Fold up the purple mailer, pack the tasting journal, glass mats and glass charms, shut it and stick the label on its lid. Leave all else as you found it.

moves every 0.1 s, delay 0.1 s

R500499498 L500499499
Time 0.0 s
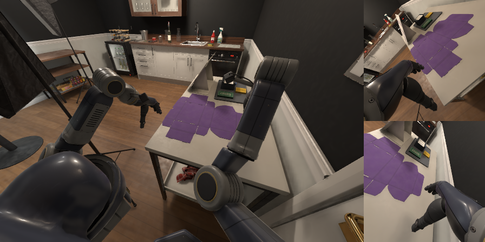C542 R567578344500600500552500585096t515488623i521606624m504606625r487607622l472604602e523580276 L468589355500600500448500415096t515512623i521394624m504394625r487393622l472396602e404589303 E530540

E509497
E532488
L501499498 E565476
E598464
E622456
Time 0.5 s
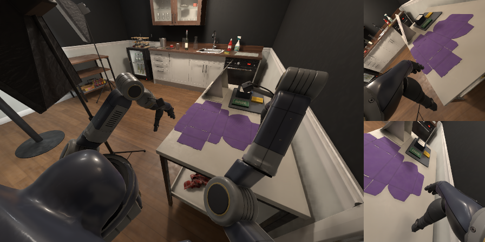C536 R598581318500600500575500567096t515488623i521606624m504606625r487607622l472604602e537583266 L507592358500600499425500433096t515512623i521394624m504394625r487393622l472396602e430592327 E547534

E634451
E632452
E616458
E587469
E551481
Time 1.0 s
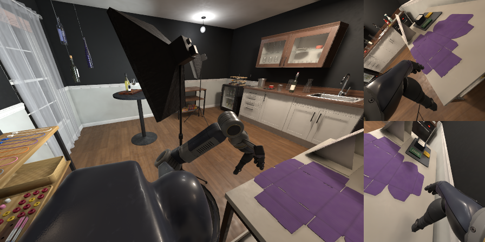C524 R634586247500600500599500514096t515488623i521606624m504606625r487607622l472604602e554588238 L580598331500600500401500486096t515512623i521394624m504394625r487393622l472396602e499597348 E581522

hold
hold
hold
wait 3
E499501
E490502
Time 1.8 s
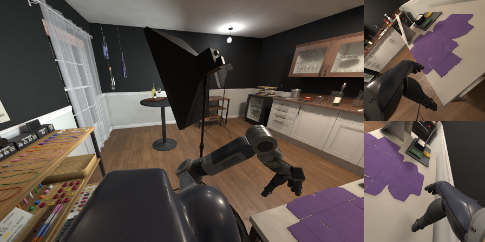C522 R635587236500600500600500505096t515488623i521606624m504606625r487607622l472604602e555589234 L588598324500600500400500495096t515512623i521394624m504394625r487393622l472396602e509598348 E586520

E472504
E449506
E425509
E402512
E381515
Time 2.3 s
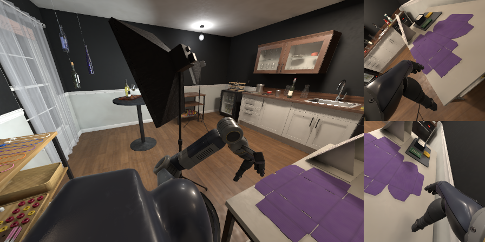C524 R623586282500600500592500540096t515488623i521606624m504606625r487607622l472604602e548588252 L548597349500600500408500460096t515512623i521394624m504394625r487393622l472396602e466597343 E565523

E362518
E346520
E333521
E325522
E320523
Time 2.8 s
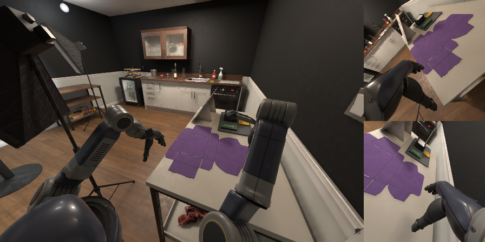C530 R548583352500600500538500593096t515488623i521606624m504606625r487607622l472604602e515586278 L448595347500600499462500407096t515512623i521394624m504394625r487393622l472396602e393594286 E521528

R501500499 E319523
E321523
E328522
E338521
E353519
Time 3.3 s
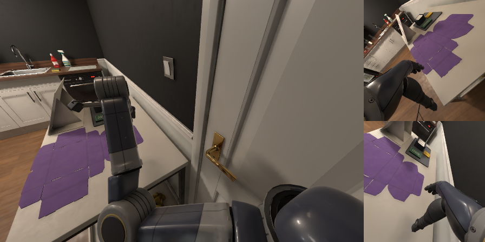C537 R423581337500600500446500584096t515488623i521606624m504606625r487607622l472604602e465583268 L370592252500600500554500416096t515512623i521394624m504394625r487393622l472396602e389591171 E466535

E370516
E390514
E412511
E436508
E461505
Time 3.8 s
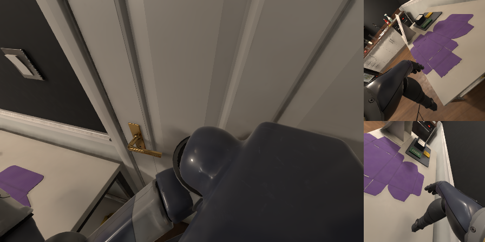C541 R374579275500600500408500539096t515488623i521606624m504606625r487607622l472604602e447581241 L377590175501600500592500460096t515512623i521394624m504394625r487393622l472396602e437589119 E432540

hold
hold
hold
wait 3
E501500
E512500
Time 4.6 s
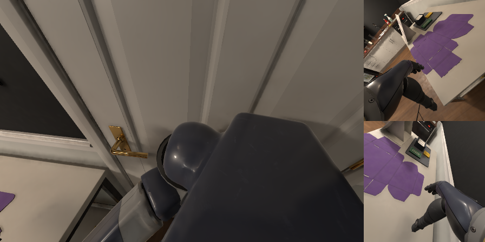C542 R371579267500600500406500533096t515488623i521606624m504606625r487607622l472604602e446581238 L381590167501600500594500467096t515512623i521394624m504394625r487393622l472396602e444589115 E428540

E535500
E566500
E597500
E624500
E642500
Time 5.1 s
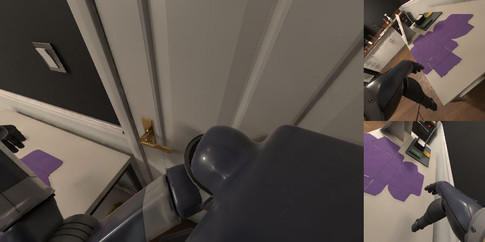C542 R395579311500600500424500565096t515488623i521606624m504606625r487607622l472604602e455581257 L368590215501600500576500435096t515512623i521394624m504394625r487393622l472396602e408589143 E450540

E650500
E648500
E635500
E612500
E581500
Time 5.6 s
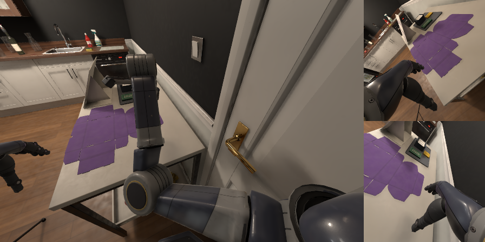C542 R490579361500600500495500600096t515488623i521606624m504606625r487607622l472604602e491580280 L401590315500600500505500400096t515512623i521394624m504394625r487393622l472396602e377589236 E496540

E547500
hold
hold
hold
hold
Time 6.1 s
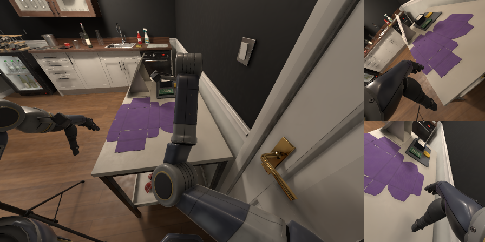C542 R506578361500600500507500600096t515488623i521606624m504606625r487607622l472604602e498580281 L412589326500600500493500400096t515512623i521394624m504394625r487393622l472396602e379589250 E503540

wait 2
R501498499 L501498499
R501493499e500494500 L501494499e500495500
R501486499e500486500 L501486499e500487500
R501479498e500480501 L501478498e500480501
R501474498e501477502 L501474498e499477502
R501476499e501478502 L501476499e500478502
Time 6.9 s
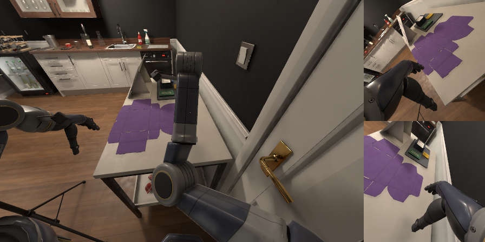C542 R506577361500600500507500600096t515488623i521606624m504606625r487607622l472604602e498578281 L412588325500600500493500400096t515512623i521394624m504394625r487393622l472396602e379587250 E503540

R501478499e500478501 L501478500e500479501
R501480499e500480500 L501479499e500480500
R501484499e500483499 L501484499e501484498
R501492499e500490498 L501492499e502492498
hold
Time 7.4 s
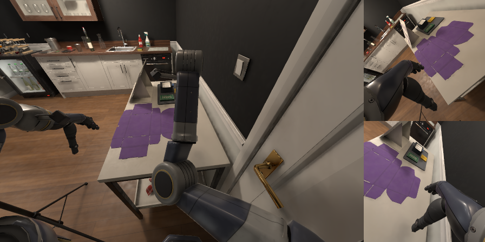C542 R506578361500600500507500600096t515488623i521606624m504606625r487607622l472604602e498580281 L412590326500600500493500400096t515512623i521394624m504394625r487393622l472396602e379589250 E503540

hold
hold
hold
hold
B499504499
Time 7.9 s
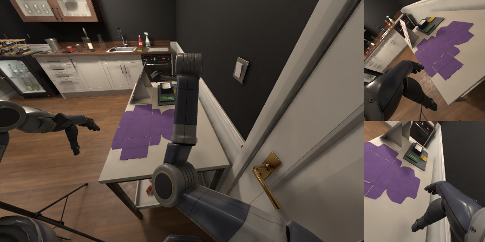C542 R506579361500600500507500600096t515488623i521606624m504606625r487607622l472604602e498581281 L412590326500600500493500400096t515512623i521394624m504394625r487393622l472396602e379589250 E503540

B497513498
B496523496
B494532495
B492540494
B491547493
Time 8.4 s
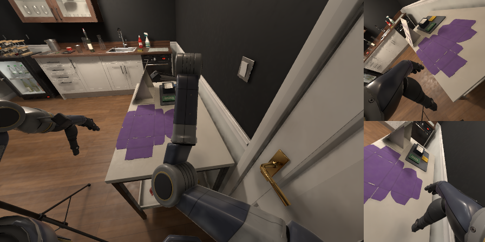C542 R505579361500600500507500600096t515488623i521606624m504606625r487607622l472604602e500580281 L412590325500600500493500400096t515512623i521394624m504394625r487393622l472396602e381589250 E503540

L500499498 B490552491
R501499499 B489556490
B489558490
B489558491
B490556491
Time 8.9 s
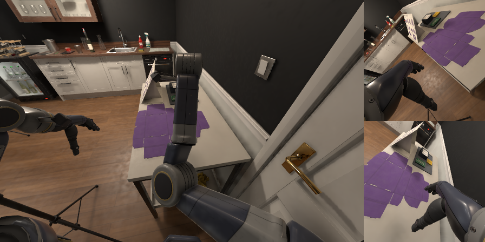C542 R505578361500600500507500600096t515488623i521606624m504606625r487607622l472604602e498580281 L412590326500600500493500400096t515512623i521394624m504394625r487393622l472396602e379589250 E503540

B490553491
B491549492
B492543493
B493535495
B495526496
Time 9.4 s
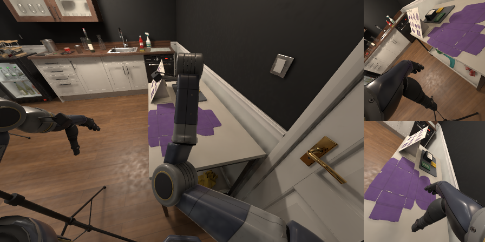C542 R506579361501600500507500600096t515488623i521606624m504606625r487607622l472604602e500580281 L413590326500600500493500400096t515512623i521394624m504394625r487393622l472396602e382589250 E503540

B497517497
hold
hold
hold
hold
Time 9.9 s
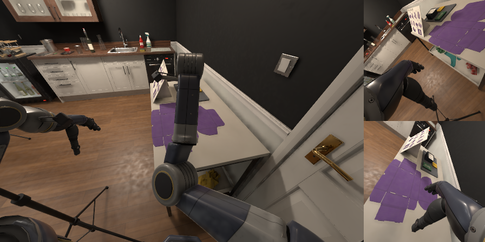C542 R506579361500600500507500600096t515488623i521606624m504606625r487607622l472604602e498580281 L413589326500600499493499400096t515512623i521394624m504394625r487393622l472396602e379589250 E503540

hold
hold
hold
hold
hold
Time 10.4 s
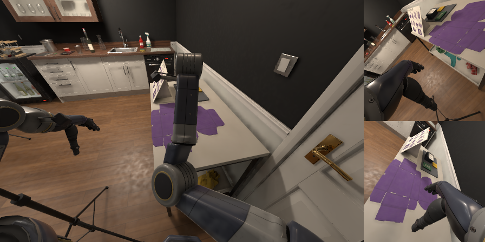C542 R506578361500600500507500600096t515488623i521606624m504606625r487607622l472604602e498580281 L412590326500600500493500400096t515512623i521394624m504394625r487393622l472396602e379589250 E503540

hold
Li498500500m500512501r500507501l500501501
Li496500500m500543488r500533498l502518507
Li495500500m501558464r501561474l505549500
Lm502543455r502554453l507562474
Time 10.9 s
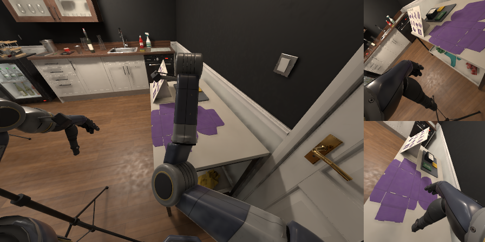C542 R506578361500600500507500600096t515488623i521606624m504606625r487607622l472604602e498580281 L412590325500600500493500400081t515512623i517394624m504438612r490431617l474419609e379589250 E503540

Li498500500m502518467r499528452l504542454
Lm501504486r500507473l502515462
Lm500502493r501501490l500499482
Lm500501495r501500496l500500494
Rm500499500 Lr501500498l500499497
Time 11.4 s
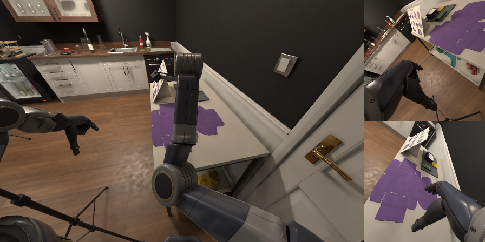C542 R506579361500600500507500600096t515488623i521606624m504606625r487607622l472604602e498580281 L412590326500600500493500400072t515512623i515394624m506457575r490460568l478461562e379589250 E503540

Ri498500500m500488501r500494501l500499500 Lr501500498l501500498
Ri496500500m500457488r500467498l502482507 Lr500500499
Ri495500500m502442464r502439474l505451500
Rm502457455r502446453l507438474
Ri498500500m502482466r504471452l505458454
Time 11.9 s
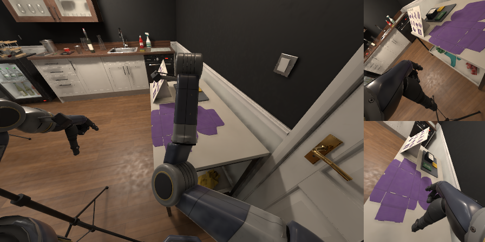C542 R506578361500600500507500600072t515488623i516604624m506546586r490542586l477543590e498580281 L412590326500600500493500400072t515512623i515394624m506457574r490460566l479461560e379589250 E503540

Rr502493474l503487461
Rm500498493r500499492l501500483
Rm500499496r500500495l501500494
Rm500500497r500501496
R500497500501500500500
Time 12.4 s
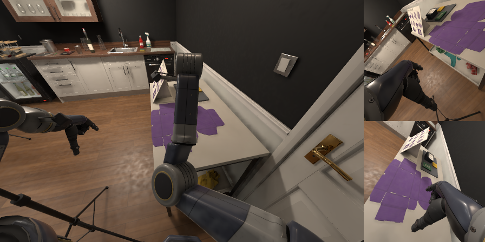C542 R506579361500600500507500600072t515488623i515606624m506543575r490540567l479539561e498580281 L412590326500600500493500400072t515512623i515394624m506457574r490460566l479461560e379589250 E503540

R500493502503500501500l500500499e503500504
R500489504504501501500e506502506
R500486507506502501500e507501508
R499482509508501502500e509502510
R498479510509501502500e512503512
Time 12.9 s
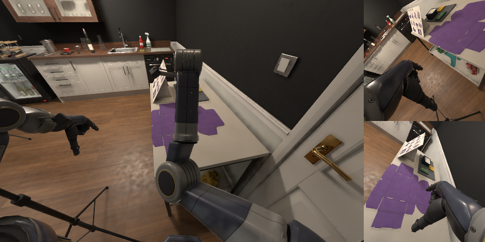C542 R505572365499600509509491599072t515488623i515606624m506544574r490540567l479539560e501581284 L412590325500600500493500400072t515512623i515394624m506457574r490460566l479461560e379589250 E503540

R496477510510501502500e514502514
R494477510510501503500e517504515
R493477510511500503500e520504517
R491479510511499502500e522504517
R489483509510499502500e523503517
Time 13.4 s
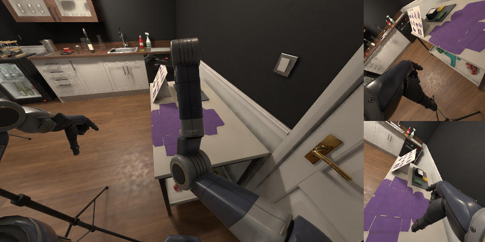C542 R501560372496596528510472596072t515488623i515606624m506544574r490540567l479539560e511583292 L412590325500600500493500400072t515512623i515394624m506457574r490460566l479461560e379589250 E503540

R487488508508499501500e526503517
R486494507507498501500e528504516
R486502507505497501500e528503515
R487510507e530503514
R489518507501498500500e532503513
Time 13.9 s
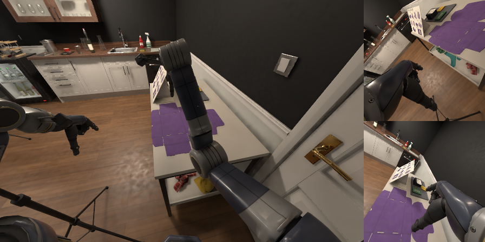C542 R492559378494592538507462592072t515488623i515606624m506544574r490540567l479539560e526584300 L412590325500600500493500400072t515512623i515394624m506457574r490460566l479461560e379589250 E503540

R492526507499498500500e533502512
R496534506496499500500e533502510
R500541505494501499500e532501508
R505546505493502499500e531501506
R510549504492503500500e531500505
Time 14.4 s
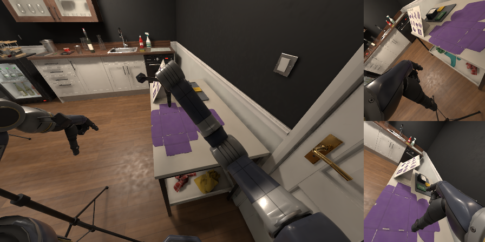C542 R491582381497596529508471595072t515488623i515606624m506544574r490540567l479539560e543586305 L412590325500600500493500400072t515512623i515394624m506457574r490460566l479461560e379589250 E503540

R514550502491504500500e529501503
R518550501490505500500e526499502
R521549499490506500500e524499501
R523546498490506500500e522500500
R523542497491506500500e519499500
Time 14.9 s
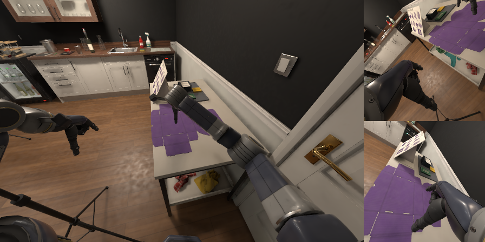C542 R500607381499599513517487598072t515488623i515606624m506544574r490540567l479539560e558586305 L412590325500600500493500400072t515512623i515394624m506457574r490460566l479461560e379589250 E503540

R523536496492506499500e518498499
R521531495493506499500e514498499
R518525495494505500500e510500499
R514519496496504500500e507500499
R510513497497503500500e504499500
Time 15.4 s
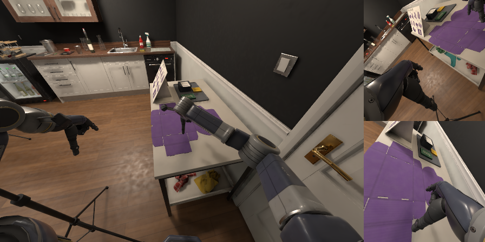C542 R510624379500600502527498596072t515488623i515606624m506544574r490540567l479539560e566586305 L412590325500600500493500400072t515512623i515394624m506457574r490460566l479461560e379589250 E503540

R506506498
hold
R501499499500500500500
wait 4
R501498498
hold
